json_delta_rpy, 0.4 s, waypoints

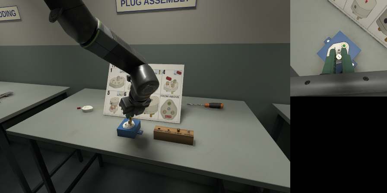R 628 -111 95, 34 46 -82, 81 -59 0, 10. Base. Camera 130 -383 417, 86 34 -39, 36 -93 -3

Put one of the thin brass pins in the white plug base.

{"arm": {"position": {"x": 0.0, "y": -0.3, "z": -10.4}, "grip": 0.00}, "base": {"forward": 0.1, "left": 0.1, "turn_left": 0.0}}
